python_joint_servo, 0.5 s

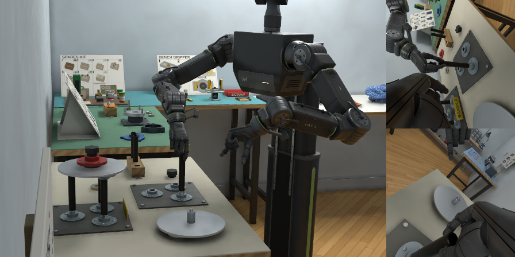R joints 62 21 -81 89 62 -51 3, 507 60 154, 0 0 -100, 43 90 1, 7, tips 10 25 106, 18 52 105, 5 38 58, -8 35 52, -18 34 47. L joints 3 49 0 112 80 -67 -87, 481 285 201, 57 0 -82, 0 100 0, 61, tips 13 11 103, 13 -89 104, 5 -37 63, -8 -34 56, -18 -33 50. Torso joints 829. Base. Camera 1575 1510 649, -59 -78 -21, -80 60 2
right.servo_j([1.077, 0.361, -1.409, 1.556, 1.081, -0.888, 0.044])
right.gripper.move(0.007)
right.move_thumb(0.010, 0.025, 0.106)
right.move_index(0.018, 0.052, 0.105)
right.move_middle(0.005, 0.038, 0.058)
right.move_ring(-0.008, 0.035, 0.052)
right.move_little(-0.018, 0.034, 0.047)
left.servo_j([0.049, 0.847, 0.001, 1.946, 1.401, -1.163, -1.526])
left.gripper.move(0.061)
left.move_thumb(0.013, 0.011, 0.103)
left.move_index(0.013, -0.089, 0.104)
left.move_middle(0.005, -0.037, 0.063)
left.move_ring(-0.008, -0.034, 0.056)
left.move_little(-0.018, -0.033, 0.050)
torso.move(0.829)
base.move(0.000, 0.000, 0.000)

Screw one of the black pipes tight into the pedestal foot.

right.servo_j([1.077, 0.360, -1.409, 1.555, 1.080, -0.888, 0.045])
right.gripper.move(0.012)
right.move_thumb(0.017, 0.022, 0.105)
right.move_index(0.012, 0.057, 0.105)
right.move_ring(-0.008, 0.035, 0.051)
left.move_thumb(0.013, 0.010, 0.103)
left.move_ring(-0.009, -0.034, 0.056)
left.move_little(-0.018, -0.032, 0.051)
